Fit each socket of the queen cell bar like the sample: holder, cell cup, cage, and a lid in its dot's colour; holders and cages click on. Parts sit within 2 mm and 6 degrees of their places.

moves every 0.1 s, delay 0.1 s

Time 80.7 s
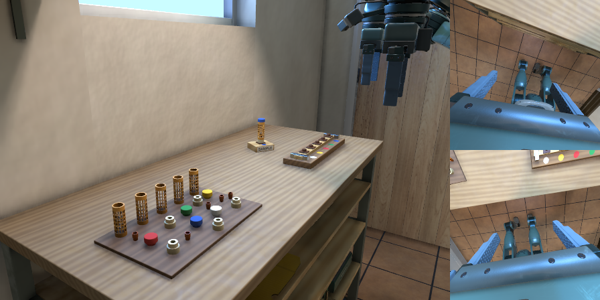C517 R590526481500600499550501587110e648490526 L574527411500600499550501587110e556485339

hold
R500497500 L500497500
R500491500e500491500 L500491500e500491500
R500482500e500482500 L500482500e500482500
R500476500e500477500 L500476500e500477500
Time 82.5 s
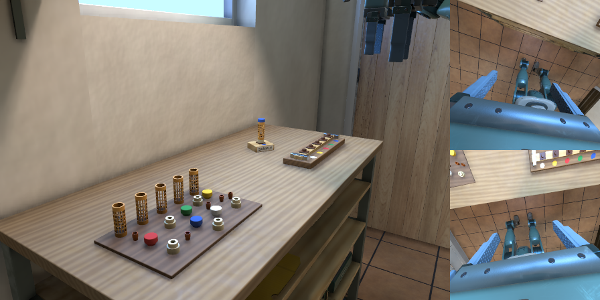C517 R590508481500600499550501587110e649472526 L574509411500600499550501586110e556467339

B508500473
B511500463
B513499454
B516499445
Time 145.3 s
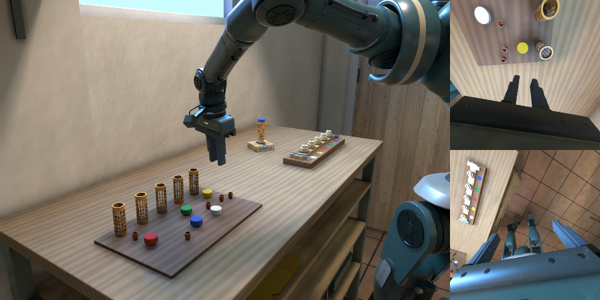C517 R662508539499600500600501510110e732472518 L491577467508599513435496576024e518482406

L467501456501488498500e509504485
L468500456501488498500
L468500455501488498500
L469500455501488499500
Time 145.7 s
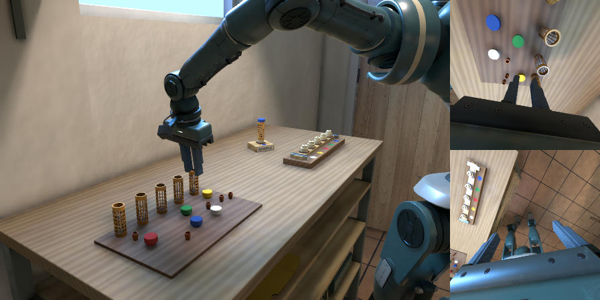C517 R662508539499600500600501510110e732472518 L478577450509598515424497565024e522483399

L470500455501488499500
L470500453501488498500
L471501453502488498500
L472502453502487498500
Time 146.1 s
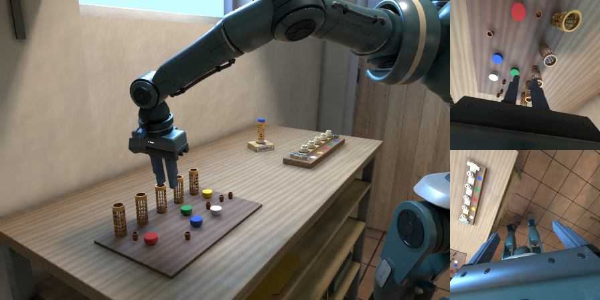C517 R662508539499600500600501510110e732472518 L465577431508598519414498550024e523488397

L474507455501488498500
L477515458500489498500
L483523469500490499500
L490528481500491499500
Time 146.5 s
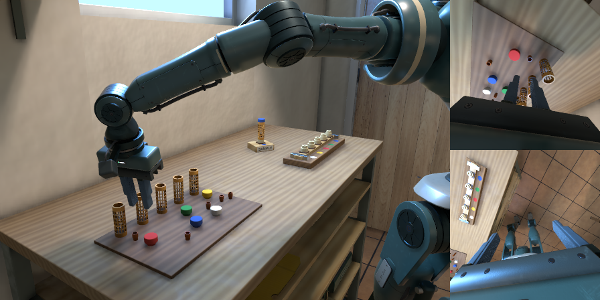C517 R662508539499600500600501510110e732472518 L454580413508597522406500535024e520498400

L495523492500495500500
L498515498e499519503
L499507499e502510500
L500503499e500503500
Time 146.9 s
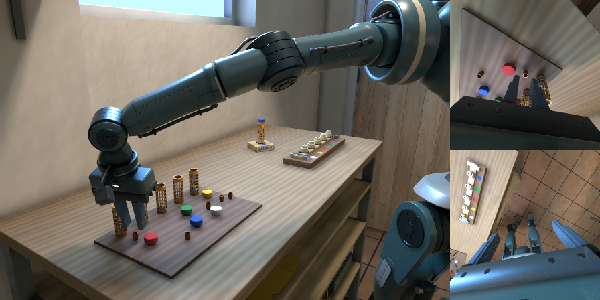C517 R662508539499600500600501510110e732472518 L451589408507597523404500527024e518509404

hold
hold
L500506500
L499512500e500515505
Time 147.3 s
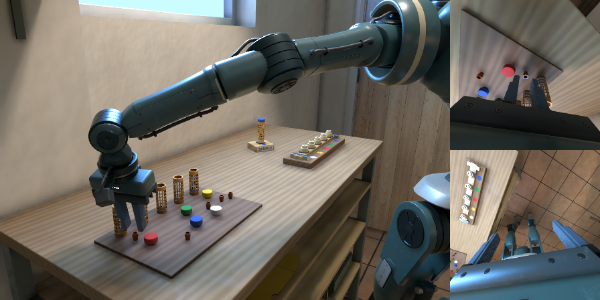C517 R662508539499600500600501510110e732472518 L451590408506597523404500527024e518510404

L499513501e500516505
L500509501e499512503
hold
L500501499
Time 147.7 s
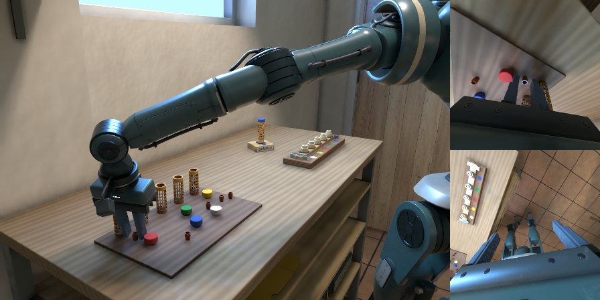C517 R662508539499600500600501510110e732472518 L451594408506597523404500527024e518515405

hold
L500500500500500500486
hold
hold
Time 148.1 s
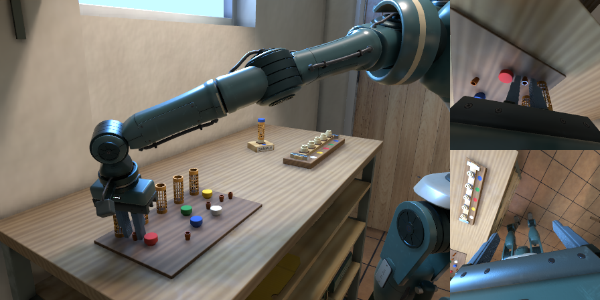C517 R662508539499600500600501510110e732472518 L451594408506597523404500527014e518515406

hold
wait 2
L500490500500501500500
L501478502500502500500
L506466509500506500500
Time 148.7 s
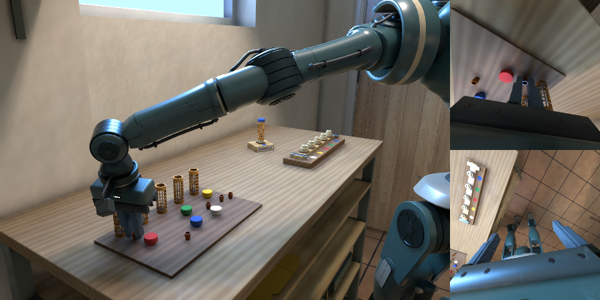C517 R662508539499600500600501510110e732472518 L451594408506597523404500527011e518514405

L511461520500510500500
L519468534500512500500
L526482544500513500500
L530492549500513500500
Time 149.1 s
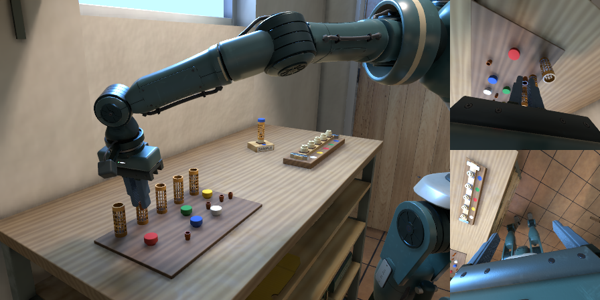C517 R662508539499600500600501510110e732472518 L454581413509597522407500537011e521500397

L531497550501513500500e506488494
L532498550501513500500e502492498
L532499549500513500500e500491502
L534499548500513499500e496493506
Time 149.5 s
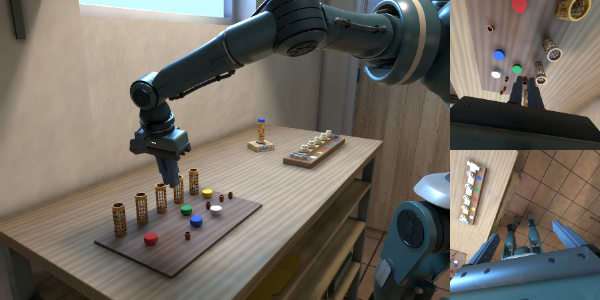C517 R662508539500600500600500510110e732472518 L467577433512597520416500554011e524493394

L534499548500513499500e495496507
L535498547500513500500
L536498546500513500500
L536498546501513499500
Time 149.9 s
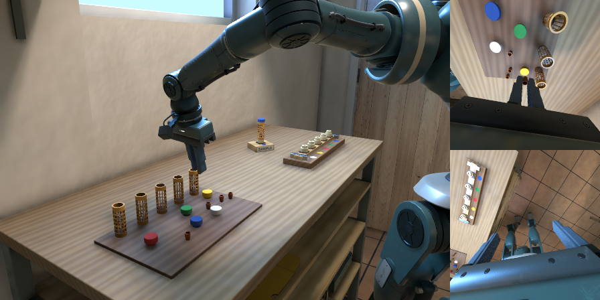C517 R662508539499600500600501510110e732471518 L482577454516597517427500569011e522490398

L536498545501513499500
L537498544500513500500
L538498544500513500500e486506523
L539498544500513500500e485510526
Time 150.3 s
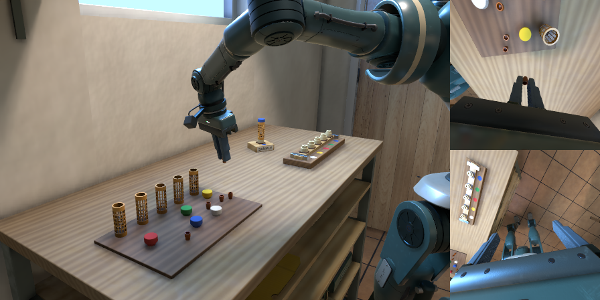C517 R662508539500600500600501510110e732471518 L497576472520597514442500581011e517490405

L540498543500512500500e485511529
L540498541500512500500
L541498541500513500500
L541498540500513500500
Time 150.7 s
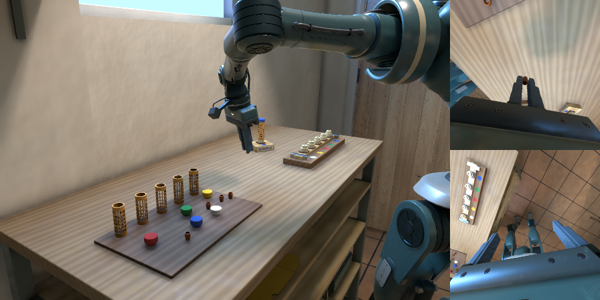C517 R662508539499600500600501510110e732471518 L514575491521597510458500591011e511494417

L542498540501513499500
L543498539501513499500
L543498538500513500500
L544498538500512500500
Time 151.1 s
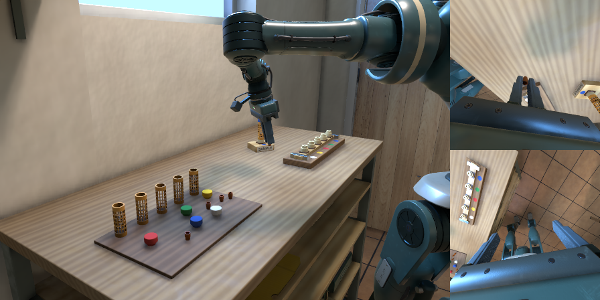C517 R662508539499600500600501510110e732471518 L534574509524597505478500598011e506499435

L544498538500512500500
L545499536500513500500
L543501535501513500500
L537507529500511500500
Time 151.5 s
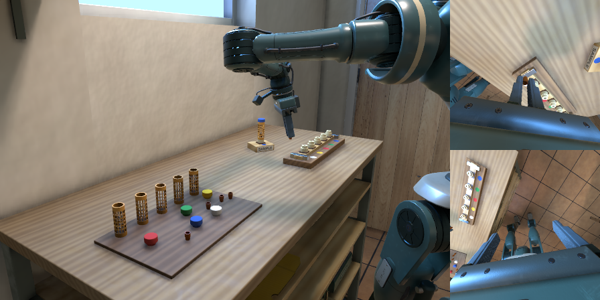C517 R662508539500600500600500510110e732471518 L553574525524597500497500600011e507506458

L527513521500508500500e511507534
L515515511500505500500e507505519
L506512505
L501508501
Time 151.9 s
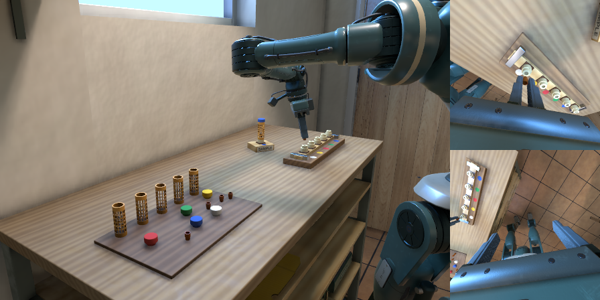C517 R662508539500600500600501510110e732472518 L565578534524597498509500600011e512510473

L500506500
hold
hold
hold
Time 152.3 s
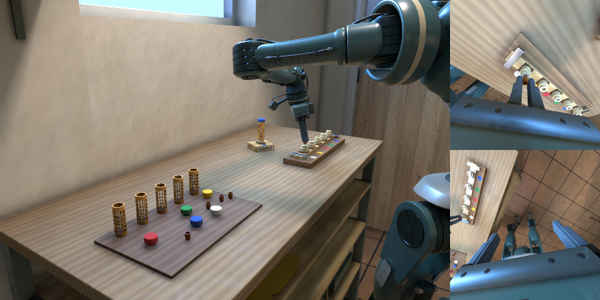C517 R662508539499600500600501510110e732472518 L565581534524597497509500600011e513511473

L500501500
L500503500
L500505500
L500506499
hold
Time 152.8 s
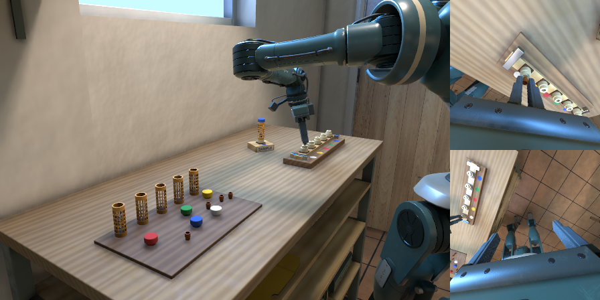C517 R662508539499600500600501510110e732472518 L565582534524597497509500600011e513512474

hold
hold
L500502500
L500504500500500500511
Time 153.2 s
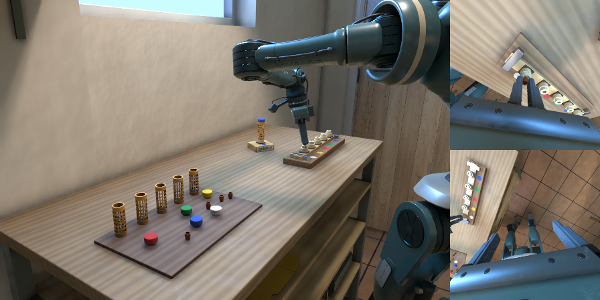C517 R662508539499600500600501510110e732472518 L565583534524597498509500600011e513512473

hold
hold
hold
L500499500
L499493500
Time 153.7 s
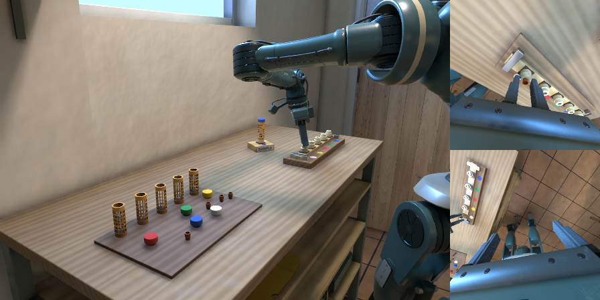C517 R662508539499600500600501510110e732472518 L565584534524597497510500600022e513512474

L495487497
L484486489500498501500
L471490479500496501500
L461495472500495502500
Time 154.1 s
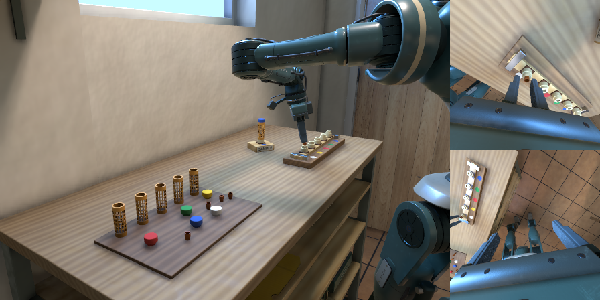C517 R662508539499600500600501510110e732472518 L564580533523597498509500600022e511510470

L457500468499495502500
L457503466499495502500
L457503464499495503500
L458503463500495503500
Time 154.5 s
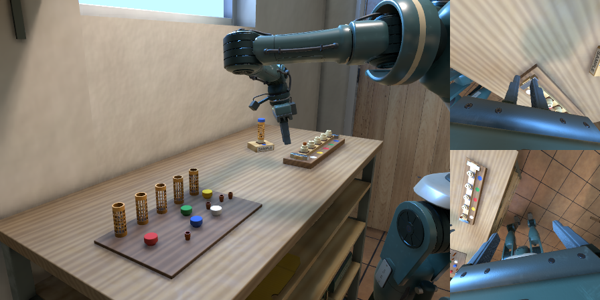C517 R662508539499600500600501510110e732472518 L545579520521598499501501600022e506506452

L459503462500495503500
L461503461499495502500
L462503460499495502500
L463503459499495503500e508486460
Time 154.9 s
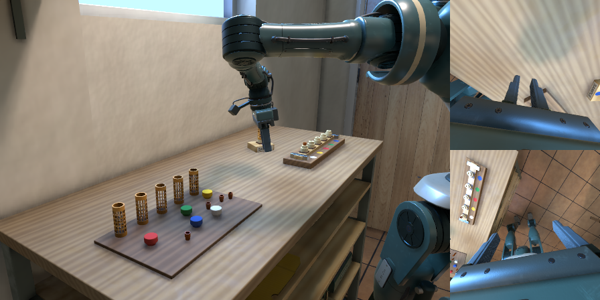C517 R662508539499600500600501510110e732472518 L528580504517599500494501600022e506499434

L464503457499495503500e510488463
L466503457500495503500e512488465
L467503455499494503500e513486468
L469503454499494503500e515488468
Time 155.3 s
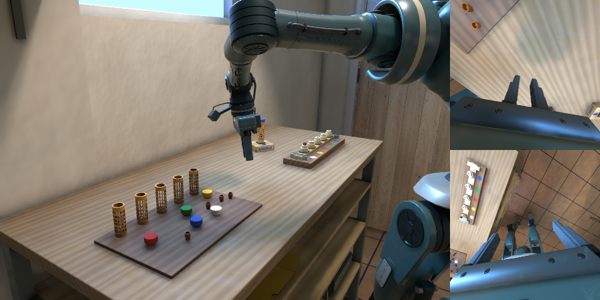C517 R662508539499600500600501510110e732471518 L514581489514599501487501599022e511493418

L471502453499495502500
L472503452500495502500
L473503452500495503500
L475503451499495503500
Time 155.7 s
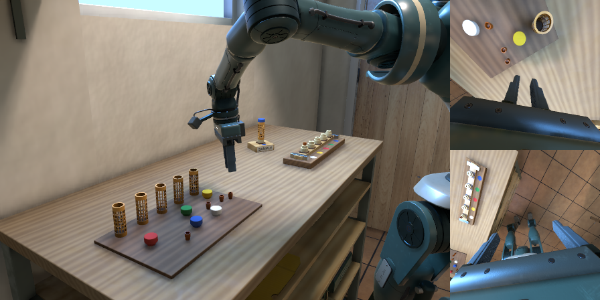C517 R662508539499600500600501510110e732472518 L500582467510599501478501598022e517488406

L476502450499495503500e517494478
L478503449499494502500e518498477
L480503448500494502500
L481503448499495503500
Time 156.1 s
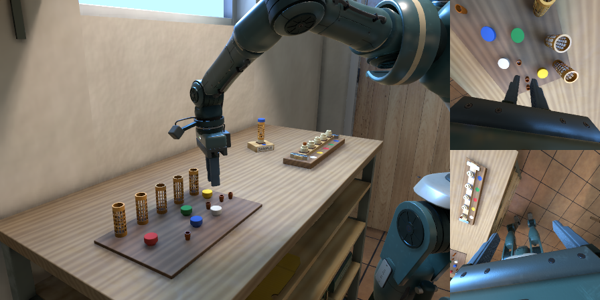C517 R662508539499600500600501510110e732472518 L490583448506600501472501596022e524486396

L483503448499495503500
L484503448499495503500
L486504447500495502500e515507484
L489508454500495502500e513510486
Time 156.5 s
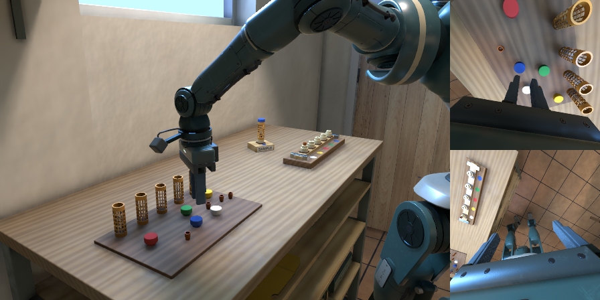C517 R662508539499600500600501510110e732472518 L482585424502600500464500593022e531485389

L493511464499496502500e507512491
L496511479e503508496
L498510492
L499506499
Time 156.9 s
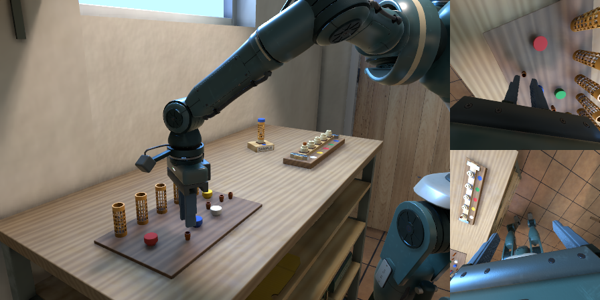C517 R662508539499600500600501510110e732472518 L478588409500600500459500591022e535489385

L500502500500500500500
L500500500
hold
L500501500
L500508500
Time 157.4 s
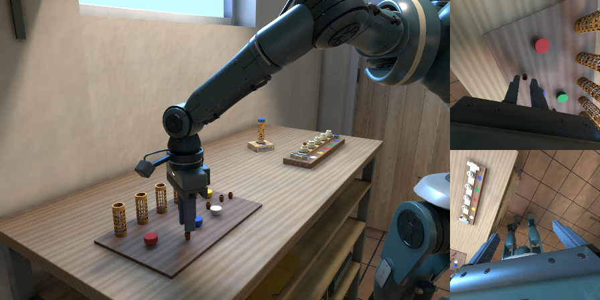C517 R662508539499600500600501510110e732472518 L478590408500600500459500591022e534490385

L499514500
L499513500
L500509500
L501505500
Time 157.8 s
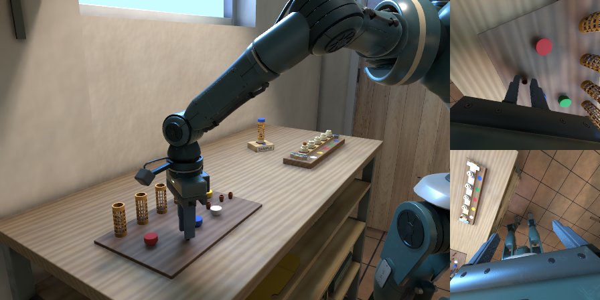C517 R662508539499600500600501510110e732472518 L478594408500600500459500591022e533493385

hold
hold
L500500500500500500488
hold
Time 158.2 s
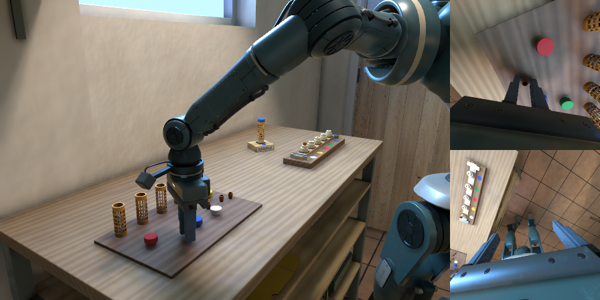C517 R662508539499600500600501510110e732472518 L478596408500600500459500591022e533493386

hold
hold
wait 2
L500491502500500500497
L501483507500501500500
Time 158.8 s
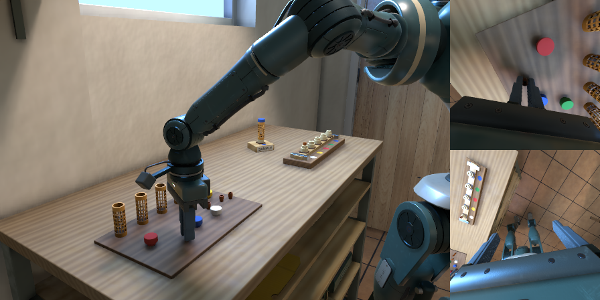C517 R662508539499600500600501510110e732472518 L478596408500600500459500591012e533493386

L505480521500502500500
L509483537500503500500
L513488548500505500500e491487511
L515493553500505500500e488493513
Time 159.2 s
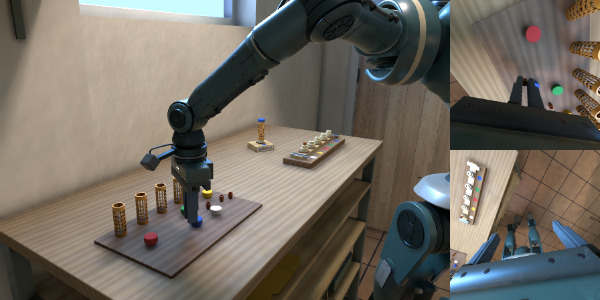C517 R662508539499600500600501510110e732472518 L479589414500600500460500592011e532487387

L517495554500505500500e486495515
L519496554500505500500e484497518
L520496553500505500500e484500518
L521496553500505500500
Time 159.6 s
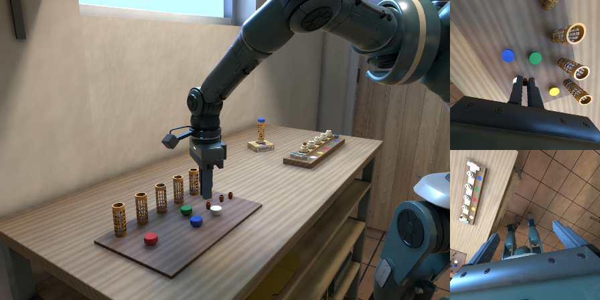C517 R662508539499600500600501510110e732472518 L487586438500600500468500595011e527484393

L522496552500505499500
L524496551500505499500
L525496551501505500500e483509524
L526496550501505500500e483513525
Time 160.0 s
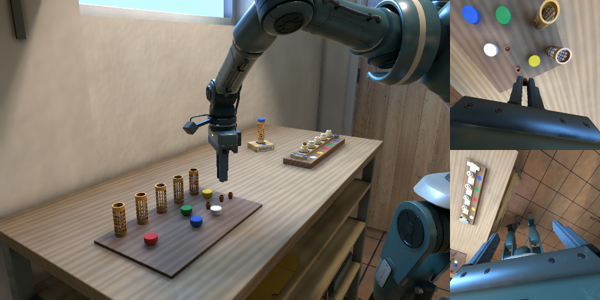C517 R662508539499600500600501510110e732472518 L497584460500600499475501597011e519485403

L528496549500505500500e483515527
L529496548500505500500
L530496547500505500500
L531496546500505500500
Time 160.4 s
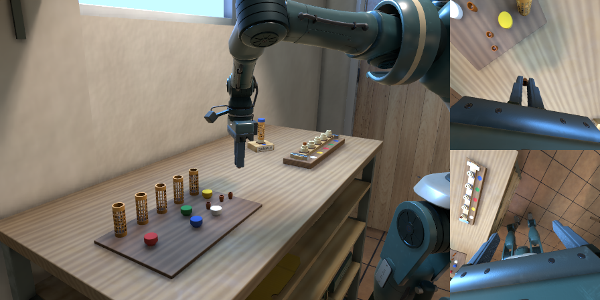C517 R662508539499600500600501510110e732472518 L507583478500600500481500598011e512491415

L533496546500505500500
L535496545501504499500
L535496544501504499500
L536496543500505500500
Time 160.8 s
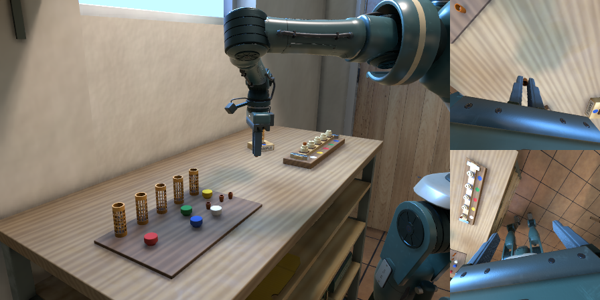C517 R662508539499600500600501510110e732472518 L523581500500600500489500599011e507498432

L538496542500505500500
L539496541500505500500
L539496540500505500500e506513550
L541496539500505500500
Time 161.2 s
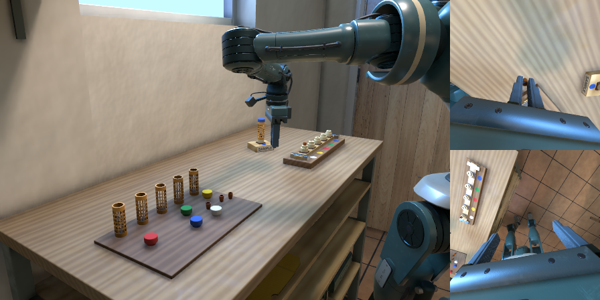C517 R662508539500600500600501510110e732472518 L539579518500600500496500600011e506506452

L542496538501505500500
L543496537500505500500
L543497536500505500500
L543498534500505499500
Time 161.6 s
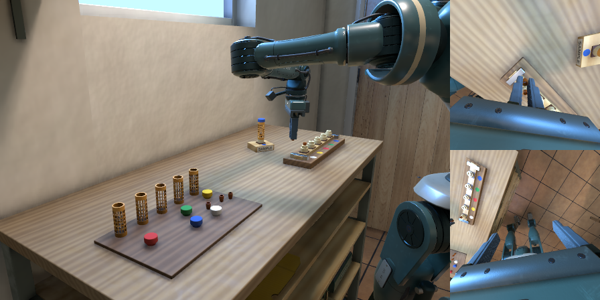C517 R662508539500600500600500510110e732472518 L556578534500600500503500600011e512511473

L536502528500504500500
L528505521500503500500
L516508512
L507510505
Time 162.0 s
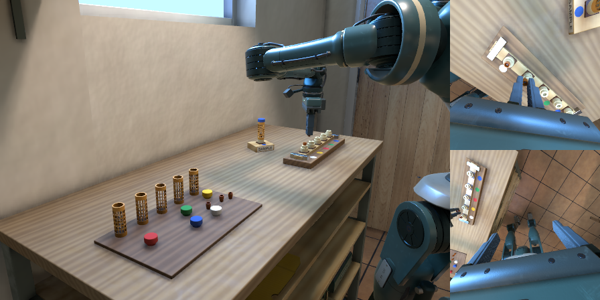C517 R662508539499600500600501510110e732472518 L571578545499600499509501600011e522514490

L502508501
L500505500
L500502500
hold
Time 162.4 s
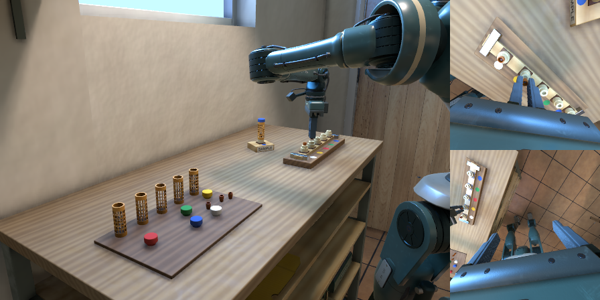C517 R662508539499600500600501510110e732472518 L574581547500600499510501600011e524516491

L500500500
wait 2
L500501500
L500503501
L500505501
L500505500
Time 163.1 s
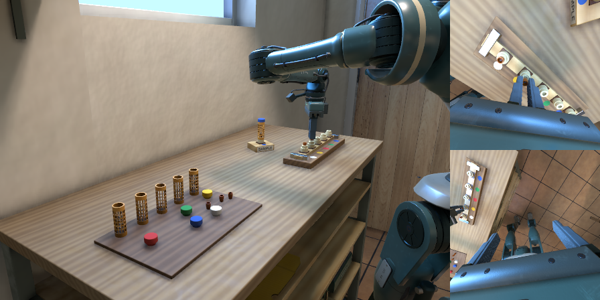C517 R662508539499600500600501510110e732472518 L574582547500600500510500600011e524516491

hold
hold
L500501500
hold
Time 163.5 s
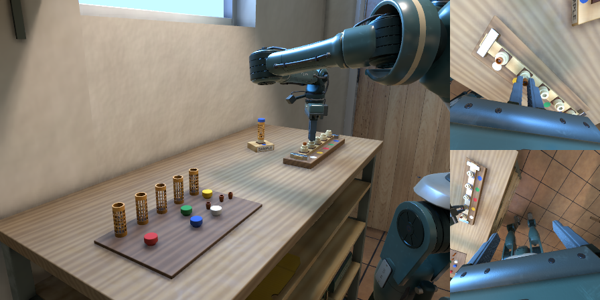C517 R662508539499600500600501510110e732472518 L574583547500600500510500600011e524517491

hold
hold
L500502500
L500504500500500500512
hold
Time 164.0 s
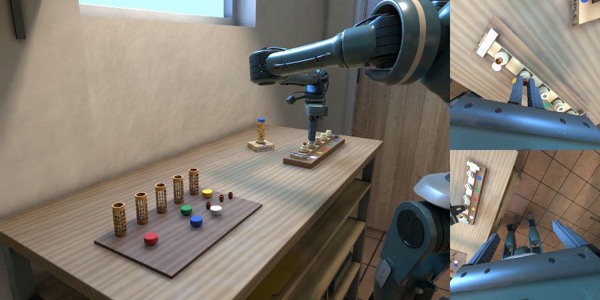C517 R662508539499600500600501510110e732472518 L574584547500600500510500600011e524517491

hold
hold
L500499500
L499492499
L496486497
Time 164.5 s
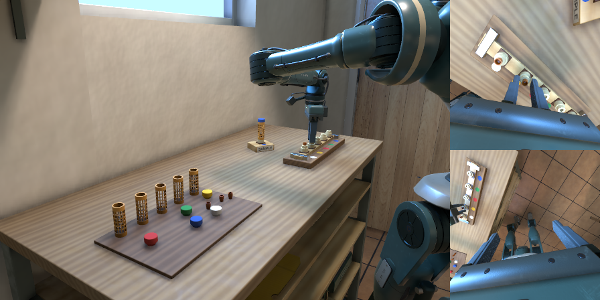C517 R662508539499600500600501510110e732472518 L574584547500600500510500600023e524517491

L485485489501501500500
L473489479500502500500
L463495471500503500500
L458500467500503500500
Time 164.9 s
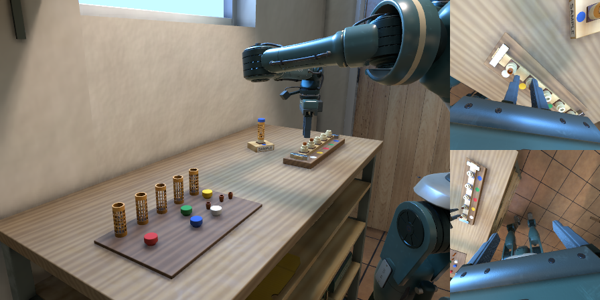C517 R662508539499600500600501510110e732472518 L568579543500600500511500599023e519514485

L457503464500503500500
L457504462500503500500
L458504461500503500500
L459503461499503500500
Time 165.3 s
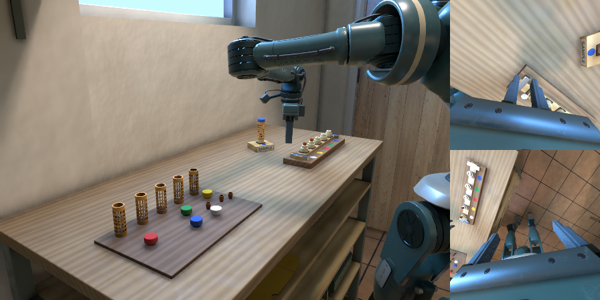C517 R662508539499600500600501510110e732472518 L548580526500600501516499599023e509510465

L460503460499503500500
L461503459500503500500
L462503458500503501500
L462503457500503501500
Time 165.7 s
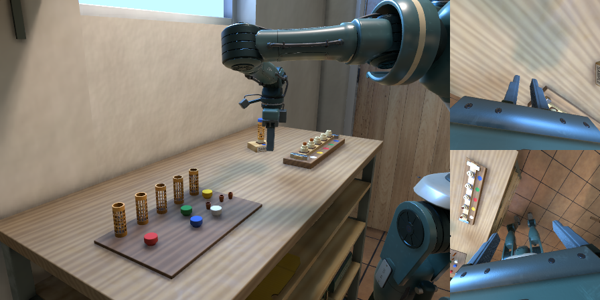C517 R662508539499600500600501510110e732472518 L531581509500600501520499598023e506503444

L464503456500503500500e507482456
L464503455500503500500e510484456
L466503455500503500500
L467504454499503500500
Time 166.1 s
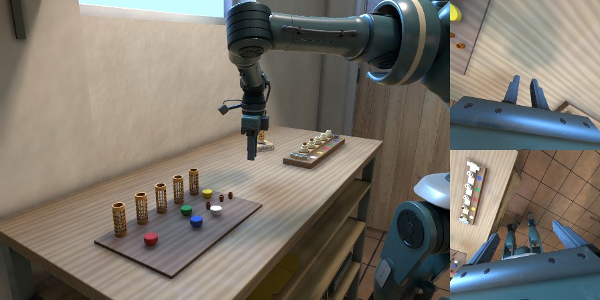C517 R662508539499600500600501510110e732472518 L515582491500600501525499597023e508495425

L468504452499503500500
L469503452500503500500
L471503451500503501500e517489471
L472503451500504501500
